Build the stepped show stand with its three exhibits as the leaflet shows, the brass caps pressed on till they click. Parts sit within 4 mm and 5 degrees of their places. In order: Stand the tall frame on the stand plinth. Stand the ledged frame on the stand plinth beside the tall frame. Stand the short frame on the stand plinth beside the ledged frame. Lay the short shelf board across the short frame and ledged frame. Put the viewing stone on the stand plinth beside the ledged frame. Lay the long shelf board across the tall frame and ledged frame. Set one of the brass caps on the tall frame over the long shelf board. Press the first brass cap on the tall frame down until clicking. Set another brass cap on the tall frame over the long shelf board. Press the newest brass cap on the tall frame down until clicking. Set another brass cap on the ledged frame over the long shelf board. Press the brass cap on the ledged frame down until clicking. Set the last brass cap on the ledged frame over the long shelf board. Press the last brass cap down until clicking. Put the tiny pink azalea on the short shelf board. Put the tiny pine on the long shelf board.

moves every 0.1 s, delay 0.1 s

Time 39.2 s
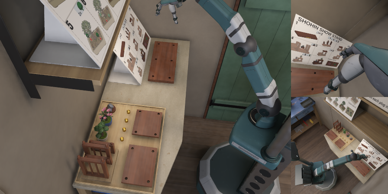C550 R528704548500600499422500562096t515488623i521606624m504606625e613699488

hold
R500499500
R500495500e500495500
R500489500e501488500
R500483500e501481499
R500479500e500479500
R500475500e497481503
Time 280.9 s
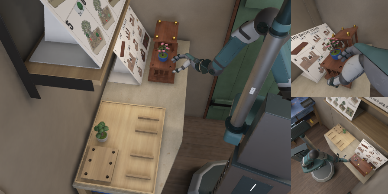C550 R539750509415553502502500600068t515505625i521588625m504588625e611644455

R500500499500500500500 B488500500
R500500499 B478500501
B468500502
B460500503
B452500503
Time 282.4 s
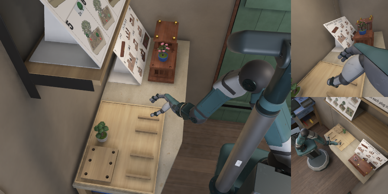C550 R509750437415553500499500600068t515505625i521588625m504588625e582645385

B441500504
B446500503
B453500502
B461500502
B470500502
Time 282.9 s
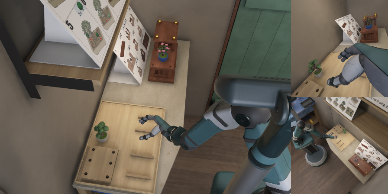C550 R498750408415553499499500600068t515505625i521588625m504588625e571645357

B478500501
B487500500
hold
hold
hold
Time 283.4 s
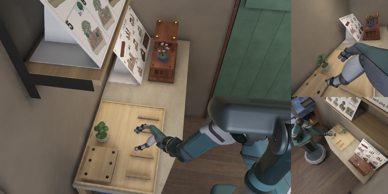C550 R494750398415553499498500600068t515505625i521588625m504588625e568645347

hold
hold
hold
R494505505
R487511510
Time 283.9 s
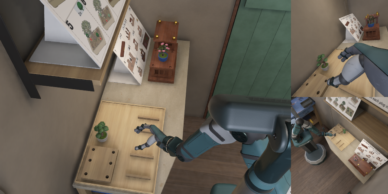C550 R494750398415553499498500600068t515505625i521588625m504588625e567645348

R479518516
R474522520
R470525523500500500500
R468527525
R467528526500500500500
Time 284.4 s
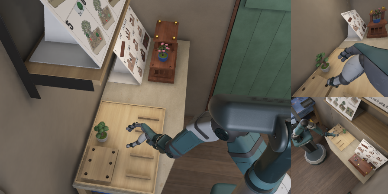C550 R481761408415553498497500600068t515505625i521588625m504588625e556658356

R468527526
R471525524
R474523522
R480517517501500501500
R486512513
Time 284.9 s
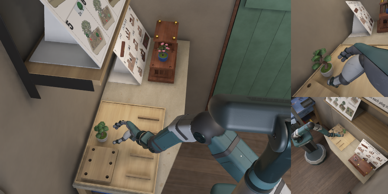C550 R466774418415553497497501600068t515505625i521588625m504588625e548673362

R494506507
hold
R501499501
hold
hold
hold
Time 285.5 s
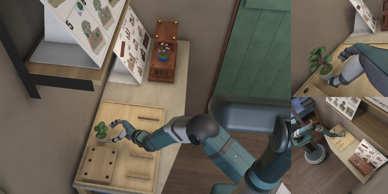C550 R462777422415553497497500600068t515505625i521588625m504588625e546678364

hold
R500500499
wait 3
R493503500500499500500
R486507500
R482509500500498500500
R482509499500498500500
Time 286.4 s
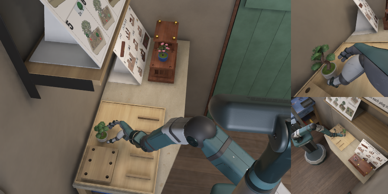C550 R458779421415553496495500600068t515505625i521588625m504588625e545680364

R482508499500498500500
R484508499
R491505500500499500500
R497501500
hold
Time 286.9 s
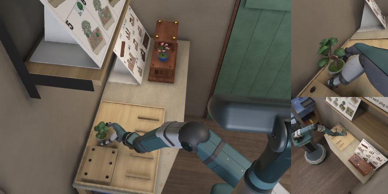C550 R451782421415553494493500600068t515505625i521588625m504588625e542687363

hold
Rt500504500i500495500m500495500
hold
Rt500504500i500495500m500495500
Rt500504500i500495500m500495500
Ri500495500m500495500
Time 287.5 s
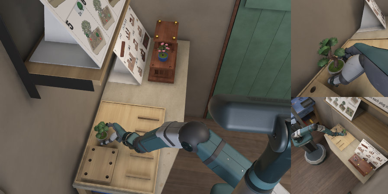C550 R451782421415553494493500600059t515509625i521583625m504583625e541687363

Rt500504500i500495500m500495500
Rt500504500i500499500m500495500
Rt500504500i500501500m500495500
Rt500504500m500499500
Rt500503500i500497500
Rt500506499i500494499m500498499
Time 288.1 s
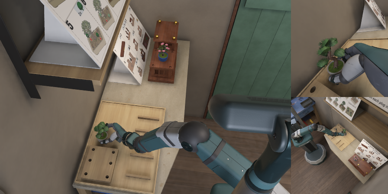C550 R451782421415553494493500600050t515514625i521580625m504578626e541687363

Rt500510499i500492499m500496499
Rm500495499
Rt501511499i500493500m500494499
hold
Rm500495499
hold
R500498500
R500490500
R501478499
R504465494
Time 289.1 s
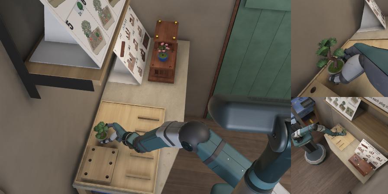C550 R451781421415553494493500600048t515514625i521577626m504577625e542686363

R508457488500499500500
R510452483
R511450481500499500500
R511449480500499500500
R511449480500498500500
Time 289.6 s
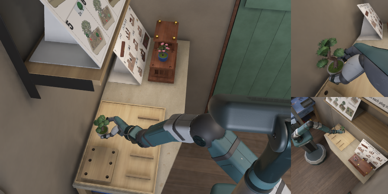C550 R455760415415553493492500600048t515514625i521577626m504577625e549667357

R511449480
R511450480
R510453481500498500500
R509457482
R507466486
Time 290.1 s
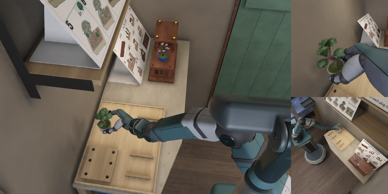C550 R461734406415553491489500599048t515514625i521577626m504577625e562648346

R504476490
R501487494
R500495497
hold
R500500500500500500500
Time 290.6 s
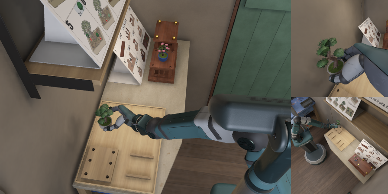C550 R464723402415552490488500599048t515514625i521577626m504577625e568641340

hold
B503500500
B509500500
B516500500
R501500501 B523500500
B530500500
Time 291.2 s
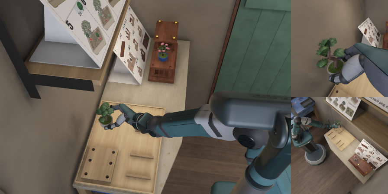C550 R465723406416553490488500599048t515514625i521577626m504577625e570641346

B536500500
B542500499
B547500499
B553500499
B557500499
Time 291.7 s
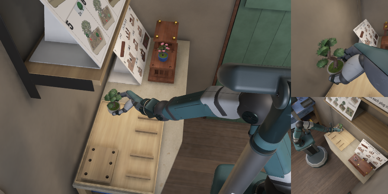C550 R472723426416553490488500599048t515514625i521577626m504577625e578641367

B562500499
B566500500
B569500500
B571500499
B574500499
